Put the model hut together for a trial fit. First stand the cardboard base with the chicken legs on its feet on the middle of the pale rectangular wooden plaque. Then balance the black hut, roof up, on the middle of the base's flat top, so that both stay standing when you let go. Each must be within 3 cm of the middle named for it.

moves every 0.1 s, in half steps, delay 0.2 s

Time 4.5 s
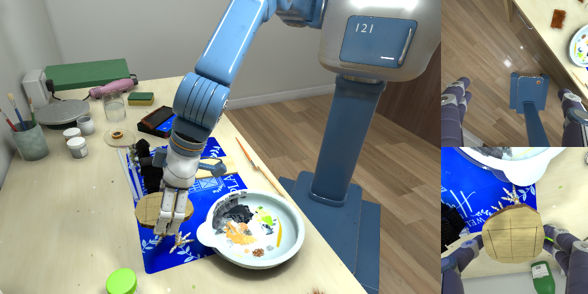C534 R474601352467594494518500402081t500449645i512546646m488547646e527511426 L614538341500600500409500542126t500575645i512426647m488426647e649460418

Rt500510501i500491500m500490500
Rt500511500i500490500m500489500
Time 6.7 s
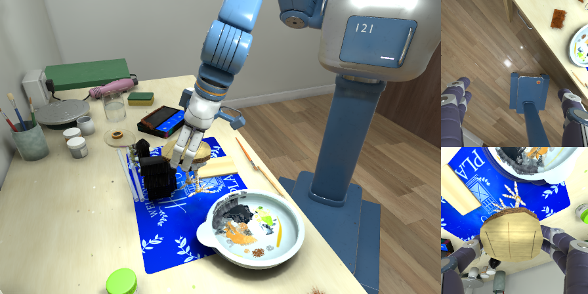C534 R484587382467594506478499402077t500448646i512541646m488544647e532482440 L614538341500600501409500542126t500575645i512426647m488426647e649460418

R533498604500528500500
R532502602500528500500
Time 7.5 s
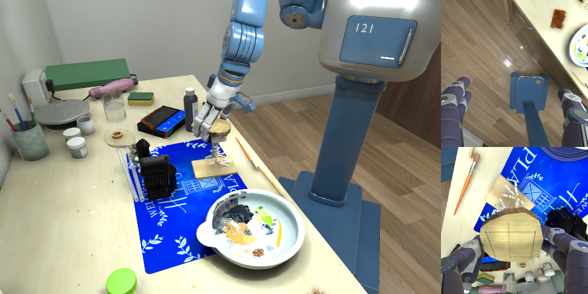C534 R495593415472594518444499417077t500448646i512540646m488544647e530471454 L614538341500600500409500542126t500575645i512426647m488426647e649460418

R500496503500500500500
Rt500508500m500492500
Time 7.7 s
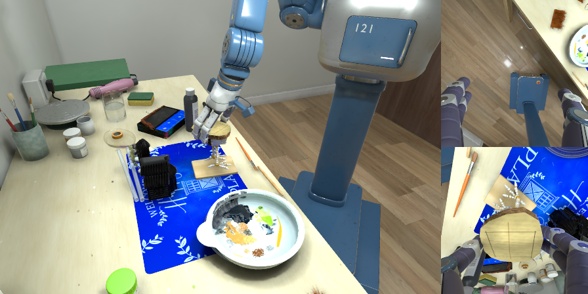C534 R495595416472594519443500418077t500448645i512540646m488544646e530472453 L613538341500600500409500542126t500575645i512426647m488426647e649460418

hold
hold
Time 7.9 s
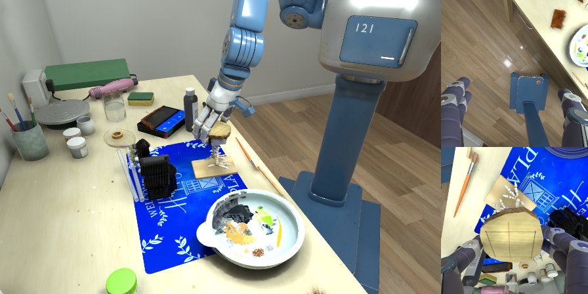C534 R495595416472594519443500418077t500448645i512541646m488544646e530472452 L614538341500600500409500542126t500575645i512426647m488426647e649460418

hold
R503504503
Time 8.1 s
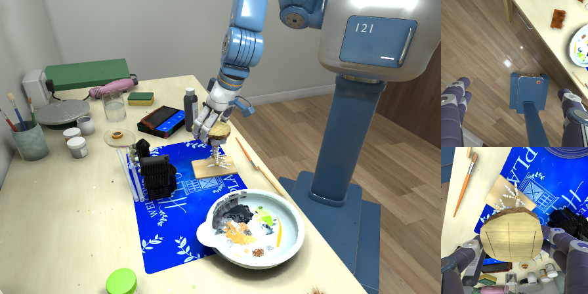C534 R495595416472594519443500418077t500448645i512541646m488544647e530472453 L613538341500600500409500542126t500575645i512426647m488426647e649460418

R506510503
R504514501
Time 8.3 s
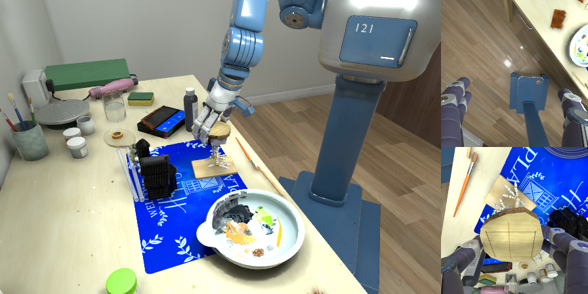C534 R495595415472594519443500418077t500448645i512541646m488544647e530472453 L614538341500600500409500542126t500575645i512426647m488426647e649460418

R501516501
R500514503
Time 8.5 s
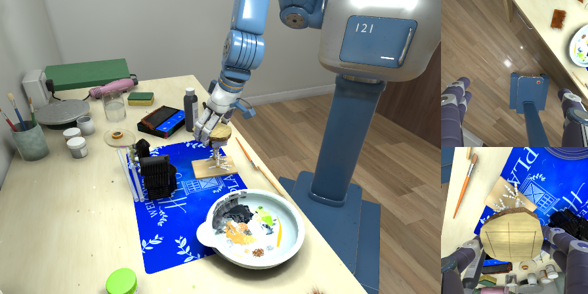C534 R496596415472594519443500418077t500448645i512541646m488544647e530473451 L614538341500600500409500542126t500575645i512426647m488426647e649460418

R500510506
R500506506
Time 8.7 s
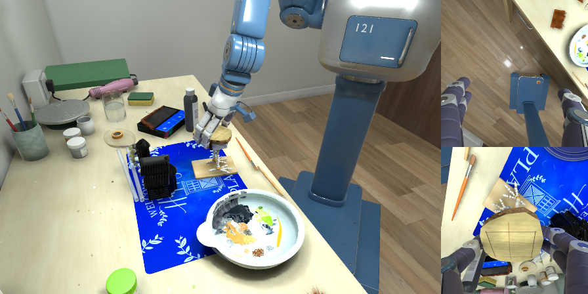C534 R496598415472594519443500418077t500448645i512541646m488544647e530474450 L614538341500600500409500542126t500575645i512426647m488426647e649460418

Rt500506501i500497500m500493500
Rt500502500i500499500m500497500
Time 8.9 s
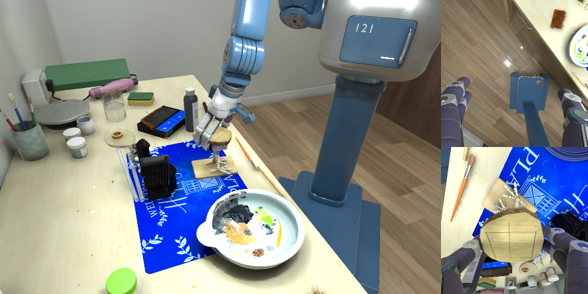C534 R496599415472594519443500418077t500449645i512541646m488544647e530475449 L614538341500600500409500542126t500575645i512426647m488426647e649460418

Rt500499500i500501500m500501500
Rt500497500i500503500m500503500
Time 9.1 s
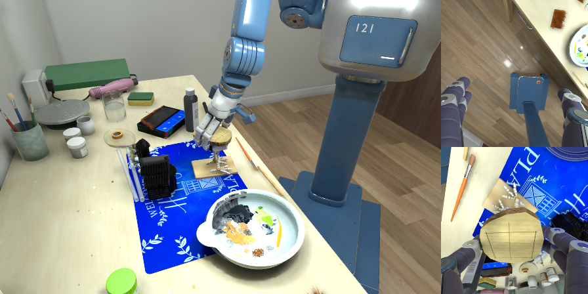C534 R496599415472594519443500418078t500448645i512541646m488544647e530475449 L614538341500600500409500542126t500575645i512426647m488426647e649460418

Rt500495500i500505500m500505500
Rt500487500i500519500m500517500
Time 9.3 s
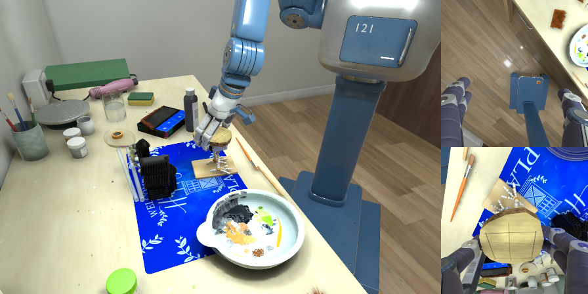C534 R496599415472594519443500418080t500447645i512542646m488545647e530475449 L614538341500600500409500542126t500575645i512426647m488426647e649460418

Rt500491500i500517500m500514500
Rt500496500
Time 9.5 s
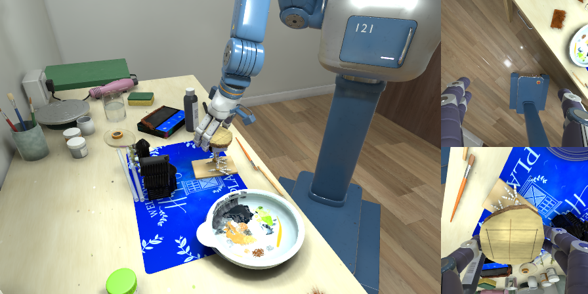C534 R496600415472594519443500418086t500444645i512545647m488548647e530475449 L614538341500600500409500542126t500575645i512426647m488426647e649460418

Rt500502500m500502500
hold
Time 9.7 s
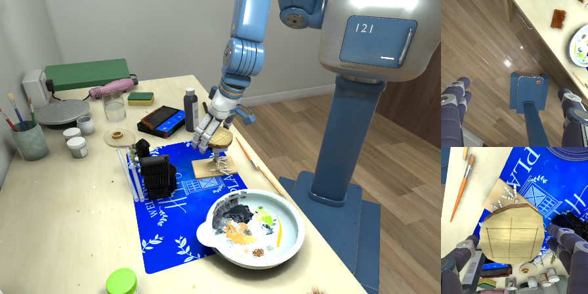C534 R496600415472594519443500418105t500436645i512558647m488559647e530475449 L614538341500600500409500542126t500575645i512426647m488426647e649460418

hold
hold
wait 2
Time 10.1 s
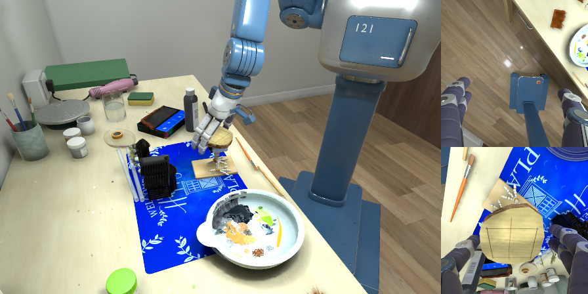C534 R496599415472594519443500418104t500439645i512560647m488560647e530475449 L614538341500600500409500542126t500575645i512426647m488426647e649460418

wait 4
R503488503t500495500i500505500m500505500
R506474500
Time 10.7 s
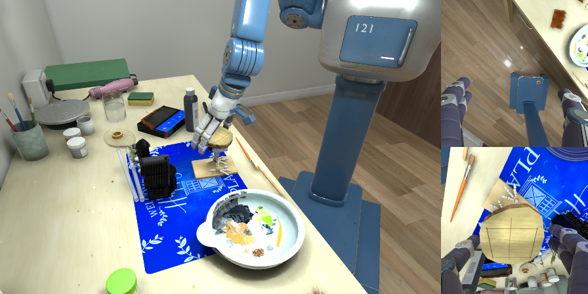C534 R496599415472594519443500418104t500439645i512560647m488560647e530475449 L614538341500600500409500542126t500575645i512426647m488426647e649460418

R508452494
R504436487500496500500
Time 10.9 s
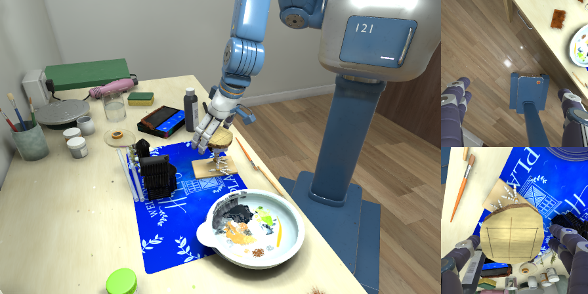C534 R496599415472594519443500418106t500438645i512561647m488561647e530475449 L613538341500600500409500542126t500575645i512426647m488426647e649460418

R477438474499474499500
R449452467500452497500
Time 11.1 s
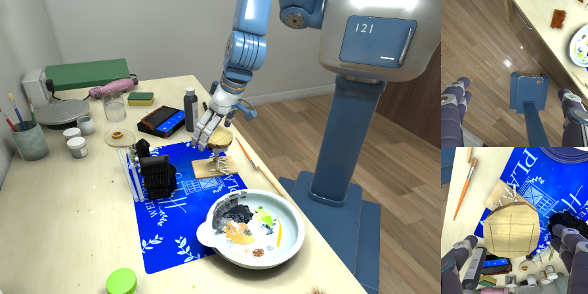C534 R497595414472594519443500418113t500434645i512564647m488564647e533472451 L613538341500600500409500542126t500575645i512426647m488426647e649460418

R426464463501440496500
R417472463501440496500
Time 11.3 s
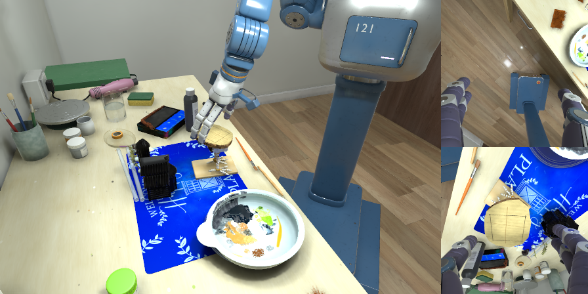C534 R495588411471594516450499414114t500434645i512565647m488564647e534469454 L614538341500600500409500542126t500575645i512426647m488426647e649460418

R416482465500438497500
R426494471500438497500
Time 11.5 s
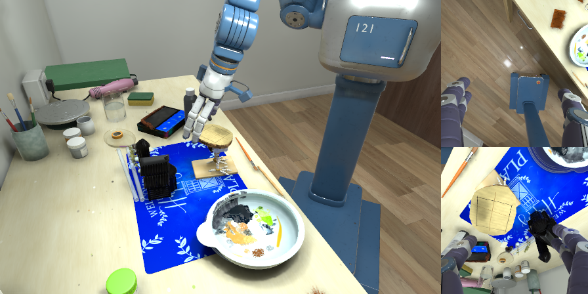C534 R488584406470595510469501405114t500434645i512565647m488564647e528469458 L614538341500600500409500542126t500575645i512426647m488426647e649460418

R444512479500444497500
R457530488499450499500
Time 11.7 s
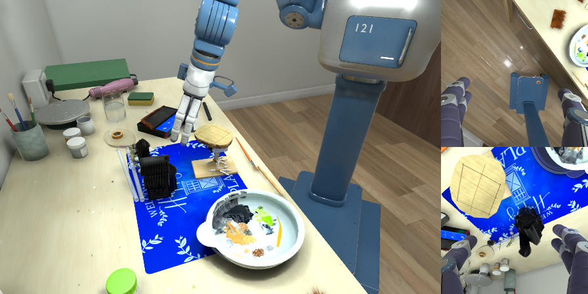C534 R479582402471596503492501400114t500434645i512565647m488564647e521472461 L613538341500600500409500542126t500575645i512426647m488426647e649460418

R476532497500464500500
R487524502500478500500
